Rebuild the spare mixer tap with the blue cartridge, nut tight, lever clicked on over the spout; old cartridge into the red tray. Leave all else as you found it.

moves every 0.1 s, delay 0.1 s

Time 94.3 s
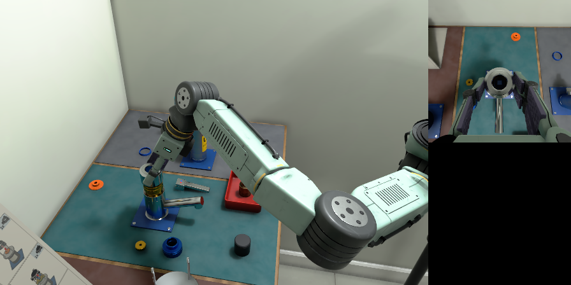C537 R462652418454588509518500598053e546616343

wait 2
R500501500
R500503500
R500505500
R500505500
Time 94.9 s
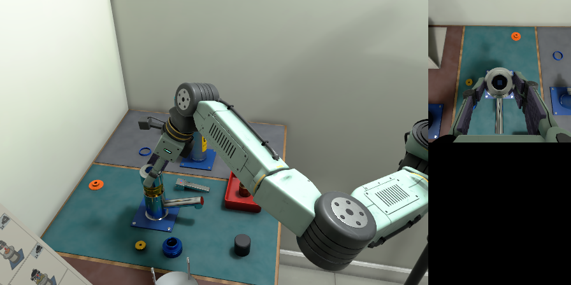C537 R462652418454588509518500598053e546616343

R500505500
R500505500
R500505500
R500505500
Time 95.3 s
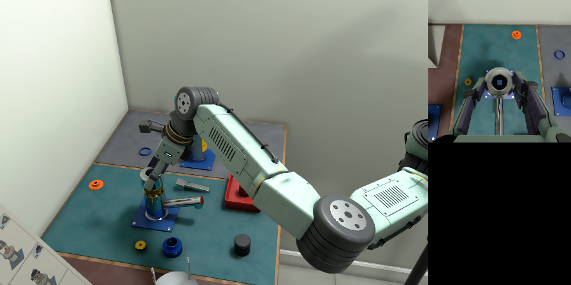C537 R462655418454588509518500598053e546617343

R500505500
R500505500
R500505500
R500505500
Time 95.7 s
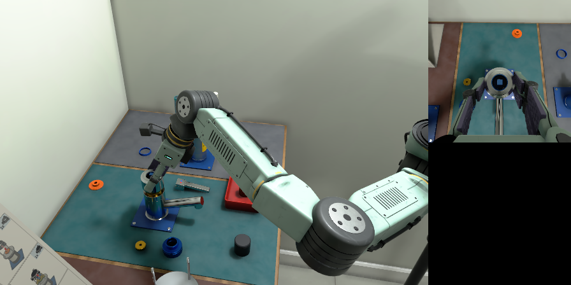C537 R462657418454588509518500598053e546618342

R500505500
R500506500
R501506500
R501505500
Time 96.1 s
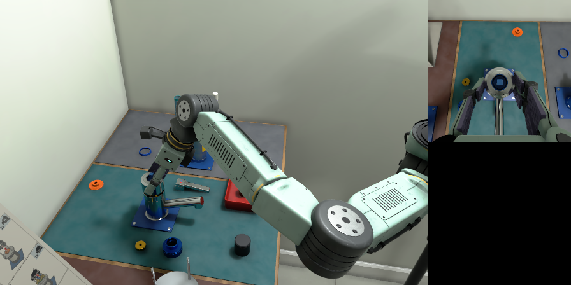C537 R462659418454588509518500598053e546620342

R500505500
Re501497500
R500502500
hold
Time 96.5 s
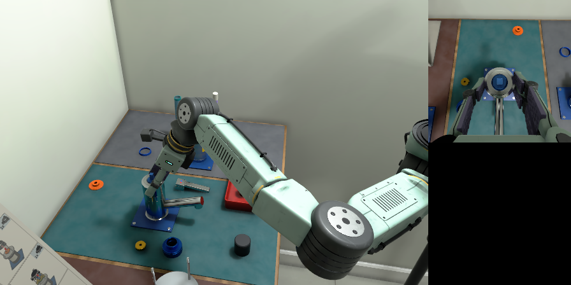C537 R462661418454588509518500598053e546620342

hold
R500500500
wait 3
R500501500500500500515
R500502500
hold
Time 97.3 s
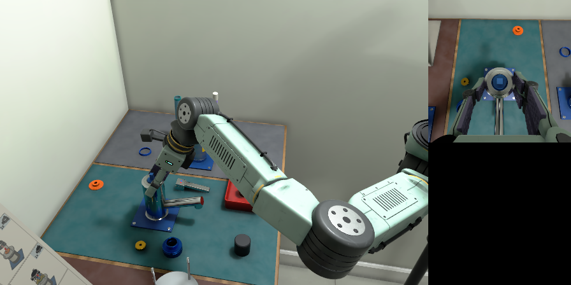C537 R463661418454588509518500598054e546620342

R500499500
R500491500
R500482500
R500470500
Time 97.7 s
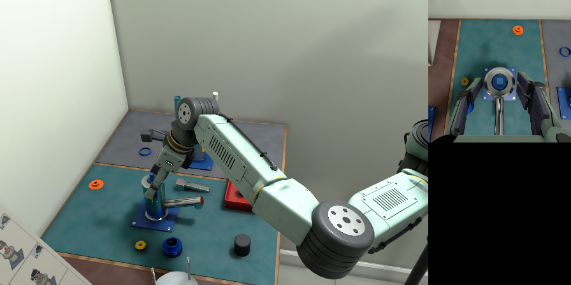C537 R463660418454588509518500598068e546619342

R502464502e501481506
R509471515500500502500e501482506
R518487529500500504500e499487507
R523509536500500504500
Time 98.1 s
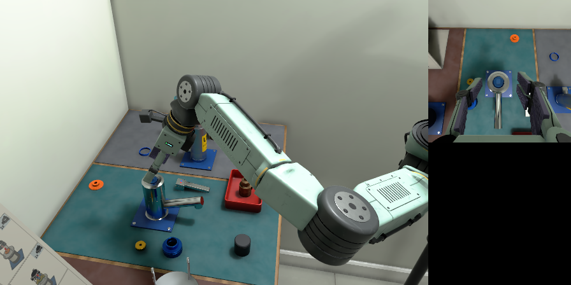C537 R463648418453588509518500598068e547613344

R524525536501500504500
R523537534501501504500
R520541530501501504500e491512507
R516542525500500503500
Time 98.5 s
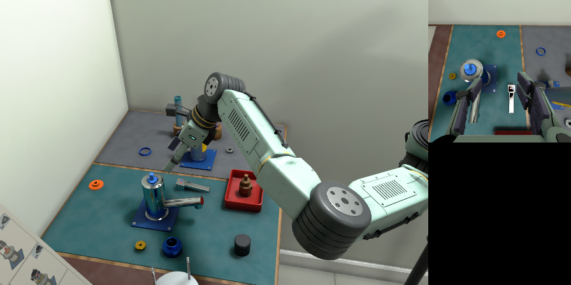C537 R474655434447585510518500598068e544614346

R511538517500500502500
R507531510
R503522503
R501511501
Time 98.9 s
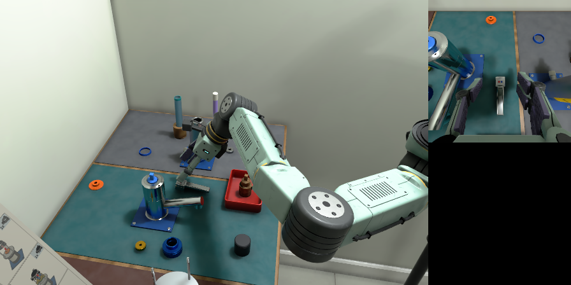C537 R480671442444583510519501598068e541620349

hold
hold
hold
R496504500501499500476
R493509501
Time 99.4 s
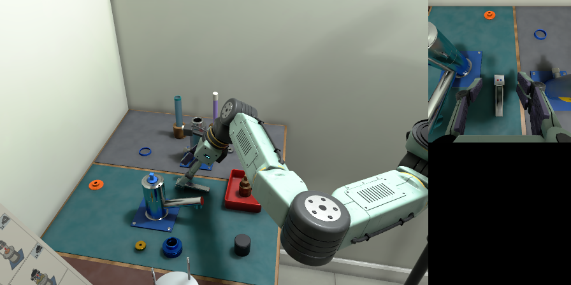C537 R480674442445583510519500598068e540622349

R493515501500499500500
R495518501
R498517500e498505502
R499512500
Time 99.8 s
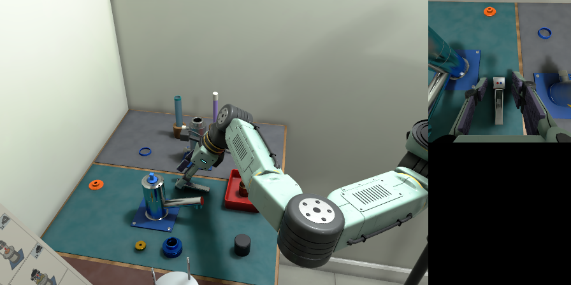C537 R478680442445583510517500598044e539625350

R500506500
hold
hold
R500500500500500500460
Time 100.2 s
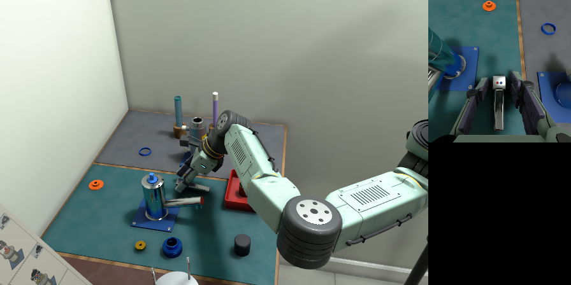C537 R477683442445583510517500598044e539626351

R500500500500500500460
R500500500500500500460
R500500500500500500463
hold
